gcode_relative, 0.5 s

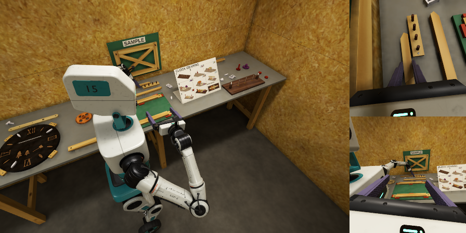R 270 14 387, -4 99 -16, 98 0 -21, 128. L 331 804 17, 45 0 -89, 0 -100 0, 30. Base. Camera 70 -632 1063, 28 63 -73, 90 -43 -3

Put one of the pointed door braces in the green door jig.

T2 G91 G1 X0.6 Y-2.1 Z34.9 A0.0 B0.0 C0.0 S0.0
